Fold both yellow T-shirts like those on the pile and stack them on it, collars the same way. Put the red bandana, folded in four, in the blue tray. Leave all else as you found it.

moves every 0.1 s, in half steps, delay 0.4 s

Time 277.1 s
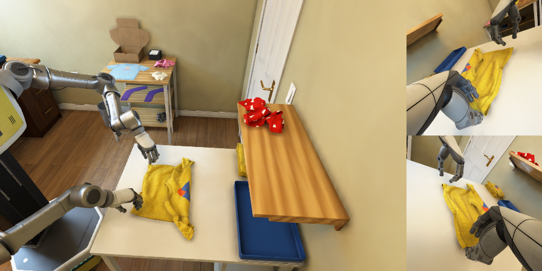C541 R431713377503600502581496558032t515527634i525575636m506575636r489575631e353648294 L438713447503600497424504565032t515473634i525426635m507425636r489425631e365652536

R508508504498486502500 L506508496502514502500
R508514506498484502500 L506514496502516502500
R508518504498482502500 L506518496504520502500
R506522502498480504500 L506522496504520502500
R504524504498484502500 L504526496502516502500
R502526504498490502500e517498517 L500528498500510500500
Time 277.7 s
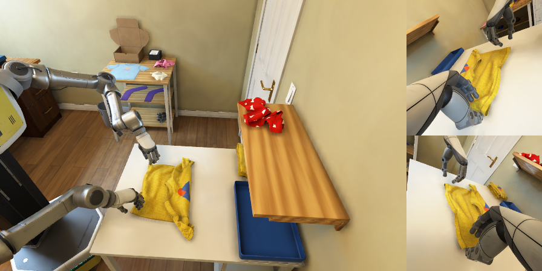C541 R432714378502600501578497563032t515527634i525575636m506575636r489575631e355646295 L438714447502600498428503569032t515473634i525426635m507425636r489425631e367650535

R500526502e511504515 L500524500
R500520502e506508510 L498522500500502500500
R496512500
R496504500 L498504498
R498498500
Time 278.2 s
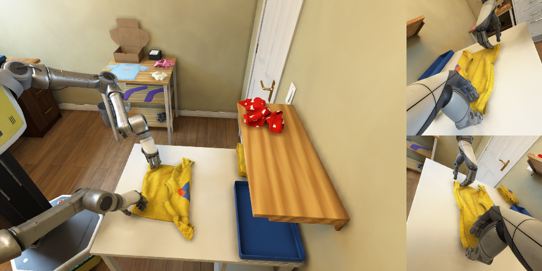C541 R434720379500600500568500573032t515527634i525575636m506575636r489575631e359644298 L440720446500600500439500579032t515473634i525426635m507425636r489425631e370648532

hold
hold
hold
hold
hold
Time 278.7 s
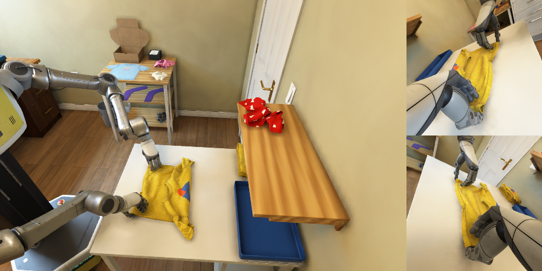C541 R434724379500600499568501574032t515527634i525575636m506575636r489575631e360645299 L440724446500600500440500580032t515473634i525426635m507425636r489425631e370650531

hold
R498502500 L496502500
R498504500 L496504500
R498506500 L498506500
R498506500 L498506502
R498508500 L498508502
R498508500500500500500 Li500499500
R498506500m501500500 L498506502
Ri501501500 Lm499500500
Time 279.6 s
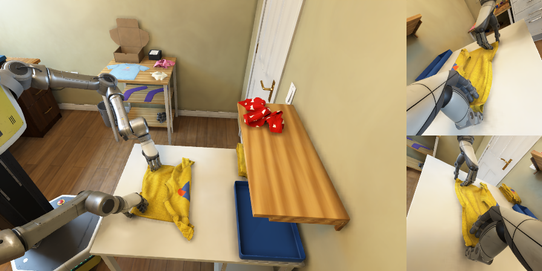C541 R434724379500600500568500574032t515527634i525575636m506575635r489575631e360645299 L440725445500600500440500580031t515473634i525426635m507426635r489425631e370650531

hold
Rm500501500
Li500498501m500499501
Rm500502501
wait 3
Rt500501500i500502501
Rt501504500i500498501m500497501r500497500 Lt500497500i500503500m500503500r500504500
Rt501506500i500496500m500496500r500495500 Lt501496500i500504500m500505500r500505500
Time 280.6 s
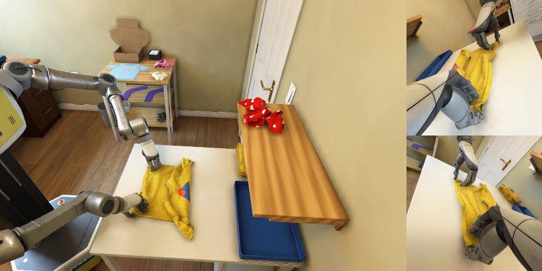C541 R434725379500600500568500574031t515527634i525574635m507574635r489575631e360646299 L440725445501600499440501580031t515473634i525426635m506426635r489425631e370650531

Ri500495500m500495500 Li500505500r500505500
Rt501505500i500494500m500495500r500495500 Lt501496500i500505500m500504500r500505500
Rt501504500m500495500r500495500 Li500504500m500504500r500505500
Rt501504500i500495500m500495500 Lt500497500i500505500m500504500r500505500
Rt501504500i500494500m500495500r500495500 Lt500497500i500504500m500504500r500505500
Rt501504500m500495500r500495500 Lt501497500i500504500m500504500r500505500
Rt501504500i500495500m500495500r500495500 Lt501496500i500504500m500504500r500505500
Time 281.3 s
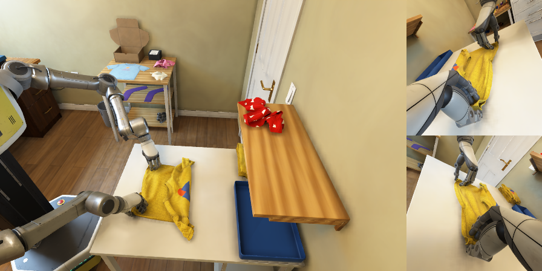C541 R434724379501600500568499574019t516534634i525569636m507568635r489569631e360646299 L440725445501600499440501580020t516468634i525432635m506431635r489432631e370650531

R496508498t501504500i500495500m500495500r500495500 Li500504500m500504500r500505500
Rt501505500i500495500m500495500r500495500 Lt501496500i500504500m500504500r500505500
Rt501505500i500495500m500495500r500495500 Lt501496500i500504500m500504500r500505500
Rt501506500i500494500m500495500r500495500 Li500504500m500504500r500505500
R494506498t501507500i500497500m499494500r500495500 Lt501496500i500504500m500504500r500505500
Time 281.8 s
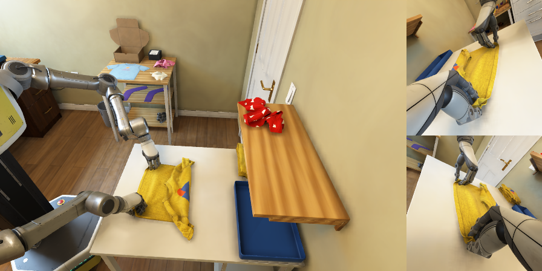C541 R434724379500600500568500574005t517539634i525561635m507561635r489562631e360646299 L440725445500600499440501580009t516463634i525438635m506438635r489439631e370650531

Rt501505498i499498499m499499499r500495500 Lt501496500i500504500m500504500
R496508500t503522492i497488496m499493497 Lt501495500i500505500m500505500
Rt505537483i495479491m499489494 Lt501493500i500505499m500505500
Rt506545476i493474488m499485493 Lt501495499i500502499m500501499
R496506498t506545476 L496506502t503478492i497511496m500506497
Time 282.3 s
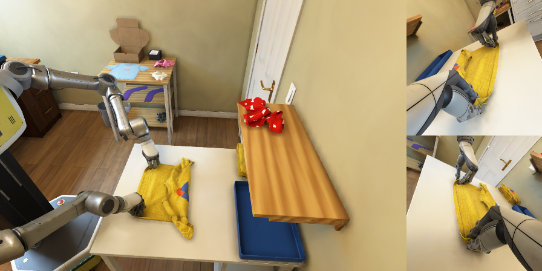C541 R434724379500600500568500574000t517540636i526556636m507556636r489555631e360646299 L440725445500600499440501580001t517460634i525443635m506442635r489446632e370650530

Rt506545476m499487493 Lt505463483i494520491m499511494
Rt506545476 Lt506455476i493525487m499515493
Rt506545476 L498506502t506457477
Rt506545476 Lt506458477
Rt506545476 Lt506459477i493524488
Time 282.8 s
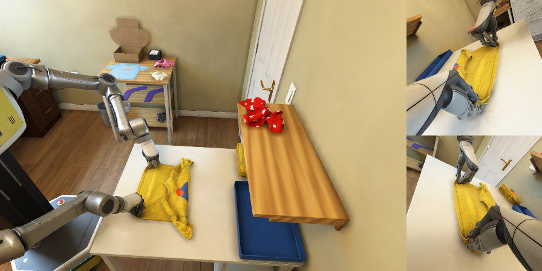C541 R434724379500600500568500574000t517542636i526554636m508555636r489551631e360646299 L440724445500600500440501580000t517459635i525445636m507444636r489448632e370650530

Rt506545476 Lt506459477m502512493
R496508500t506545476 L498508502t506459477
Rt506545476 Lt506459477
Rt506545476 Lt506459477
Rt506545476 Lt506459477
Rt506545476 Lt506459477
R498506500t506545476 Lt506459477
Rt506545476 L498506502t506459477
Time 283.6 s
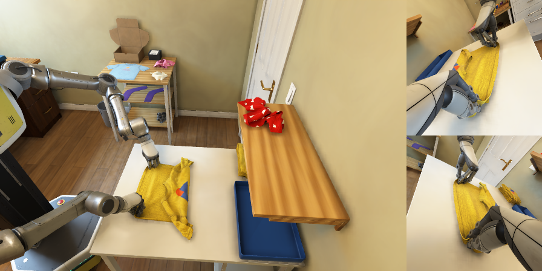C541 R434724379500600500568500574000t517543636i526554636m507555636r489551631e360646299 L440724445500600499440501580000t517456635i526445636m505446635r489449631e370650530

Rt506545476 Lt506459477
Rt506545476 Lt506459477
Rt506545476 Lt506459477
Rt506545476 Lt506459477
Rt506545476 Lt506459477
Rt506545476 Lt506459477
Rt506545476 Lt506459477
R496508500t506545476 Lt506459477
Rt506545476 Lt506459477
Rt506545476 Lt506459477
R498502500t506545476 L498502504502498500500t506459477
R498496498502502500500t506545476 L500496504500496500500t506459477
R500484498502504498500t506545476 L502484504498496498500t506459477
R502472498502506498500t506545476 L502472504498494498500t506459477
R504464498504508496500t506545476 L502464502498492496500t506459477
R504460498504508496500t506545476 L504460502496492496500t506459477
R504460496504510496500t506545476m498486493 L504460502496492496500t506459477
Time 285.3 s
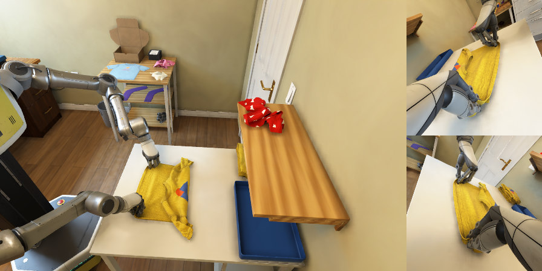C541 R434724379500600500568499573000t517543636i526554636m507555636r489551631e359646299 L441724446500600499438501579000t517456635i526445636m505446635r489448631e370650531

R506458498504508496500t506545476 L506458504496492496500t506459477
R504462498502508496500t506545476 L504460504496492498500t506459477
R504464498502508496500t506545475 L504464504496492498500t506459477
R502470498502506498500t506545475 L502468502498492498500t506459477
R502476498502504498500t506545475 L500476502498494498500t506459477
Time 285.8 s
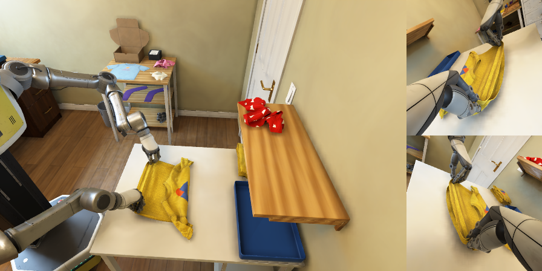C541 R436715378504600504573495568000t517543636i526554636m509556636r489551631e357644296 L442715446504600497433505574000t517456635i526445636m505446635r489448632e369649534

R500482500502504498500t506545475 L500484500t506459477
Rt506545475 Lt506459477
Rt506545475 L498496500t506459477
Rt506545475 Lt506459477
Rt506545475 Lt506459477
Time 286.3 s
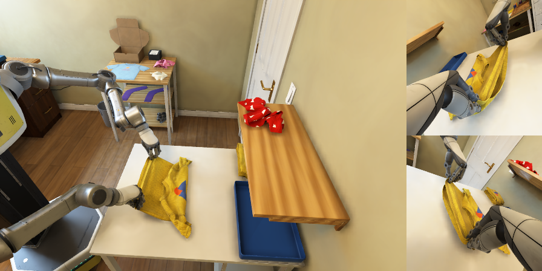C541 R437707378506600505577492563000t517543636i526554636m509556636r489551631e356642294 L443707447506600495429508570000t517456635i526445636m505446635r489448632e368647536

Rt506545475 Lt506459477
Rt506545475 Lt506459477
Rt506545475 Lt506459477
Rt506545475 Lt506459477
Rt506545475 Lt506459477
Rt506545475 Lt506459477
Rt506545475 Lt506459477
Rt506545475 Lt506459477
Rt506545475 Lt506459477
Rt506545475 Lt506459477
Rt506545475 Lt506459477
Rt506545475 Lt506459477
Rt506545475 Lt506459477
Rt506545475 Lt506459477
Rt506545475 Lt506459477
Rt506545475 Lt506459477
Rt506545475 Lt506459477
Rt506545475 Lt506459477
Rt506545475 Lt506459477
Rt506545475 Lt506459477
Rt506545475 Lt506459477
Rt506545475 Lt506459477
Rt506545475 Lt506459477
Rt506545475 Lt506459477
Rt506545475 Lt506459477
Rt506545475 Lt506459477
Rt506545475 Lt506459477
Rt506545475 Lt506459477
Rt506545475 Lt506459477
Rt506545475 Lt506459477
Rt506545475 Lt506459477
Rt506545475 Lt506459477
Rt506545475 Lt506459477
Rt506545475 Lt506459477
Rt506545475 Lt506459477
Rt506545475 Lt506459477
Rt506545475 Lt506459477
Rt506545475 Lt506459477
Rt506545475 Lt506459477
Rt506545475 Lt506459477
Rt506545475 Lt506459477
Rt506545475 Lt506459477
Rt506545475 Lt506459477
Rt506545475 Lt506459477
Rt506545475 Lt506459477
Rt506545475 Lt506459477
Rt506545475 Lt506459477
Rt506545475 Lt506459477
R500494500t506545475 L500494500t506459477
R504486500502500498500t506545475 L502486500498498498500t506459477
R506476500502502496500t506545475 L504476500496498496500t506459477
R506470500504504494500t506545475 L506470500496496494500t506459477
R510464498504504494500t506545475 L508464500494496494500t506459477
R512460499504504492500t506545475 L510460500494496494500t506459477
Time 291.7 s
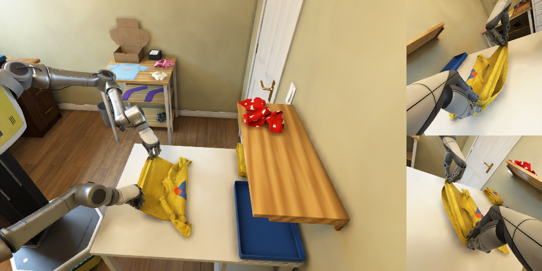C541 R438706378507600506577491563000t517543636i526554636m509556636r489551631e356643294 L444706447506600494429508570000t517456635i526445636m505446635r489448632e368647536

R514456501506504492500t506545475 L512454499492496492500t506460477
R516454501506504492500t506545475 L514450499492496492500t506460477
R518448499506504490500t506545475 L516448501492496492500t506460477
R522444499507506488500t506545475e502488498 L520446501492494490500t506460477
R522444499509506488500t506545475 L522442499490494490500t505460477
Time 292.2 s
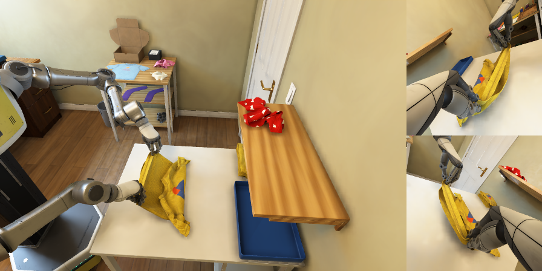C541 R441699378511599509578486560000t517543636i526554636m509556636r489551631e356641293 L446699447511599491427514567000t517456635i526445636m505446635r489448632e367646537

R526442497509506488500t506545475 L522442499490494490500t505460477
R528440497509506488500t506545475 L526440499491492488500t505460477e506490498
R530438497509508486500t506545475 L528438499491492486500t505460477e508492494
R530436499509508484500t506545475 L530436499491492486500t505460477
R532436499509508484500t506545475 L532436499491492486500t505460477
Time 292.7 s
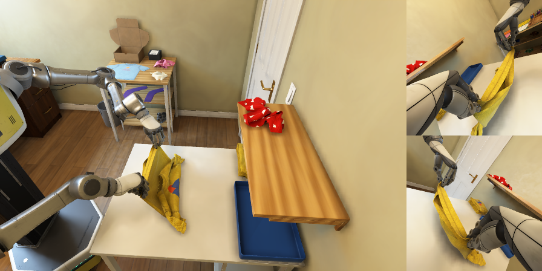C541 R447684378521597515579474555000t517543636i526554636m509556636r489551631e355638292 L452683446520597483426526562000t517456635i526445636m505446635r489448632e367644538

R536436498509510484500t506545475 L536436500491492486500t505460477
R538436498509510482500t506545475 L538436500489490483500t505460477
R540436498509510482500t506545475 L540436500489490483500t505460477
R540436498509508482500t506545475 L540438500489490483500t505460477
R542436498509508482500t506545475 L542436498491492484500t505460477
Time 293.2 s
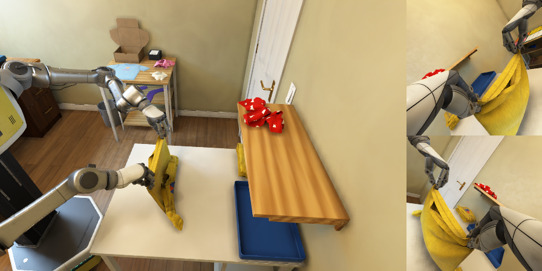C541 R457668377534592520579460547000t517543636i526554636m509556636r489551631e356638293 L461667446533592477426540554000t517456634i526445636m505446635r489448632e368642538

R542438498509510482500t506545475 L544438498491492484500t505460477
R544440498509510484500t506545475e523508529 L544440498491490484500t505460477
R544444498507510484500t506545475e525506531 L544444498491490484500t505460478
R544442498507508482500t506545475e525508533 L544444498491492484500t505460478
R542444500507508482500t506545475e524508535 L542444498493492484500t505460478
